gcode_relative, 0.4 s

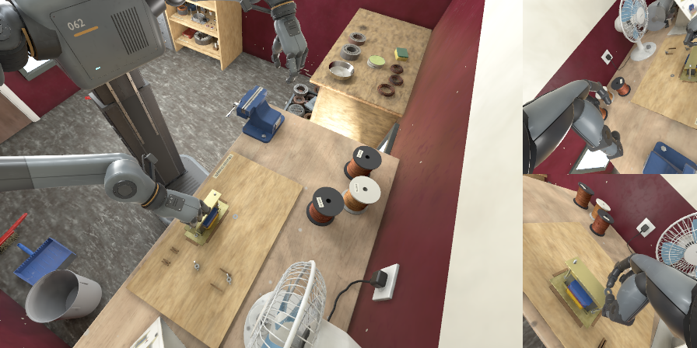R 554 -138 130, 1 1 -100, 84 54 2, 4, tips 17 31 107, 25 57 109, 6 45 64, -13 42 57. L 483 296 335, 0 0 -100, -97 26 0, 35, tips 17 -11 112, 27 -82 114, 6 -44 75, -13 -40 67. Camera 840 -206 790, -32 40 -86, 72 69 5

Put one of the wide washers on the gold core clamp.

T1 G91 G1 X10.9 Y-22.8 Z-10.2 A0.1 B0.0 C1.2 S0.0
T2 G91 G1 X0.0 Y-0.2 Z0.0 A0.0 B0.0 C0.0 S35.4
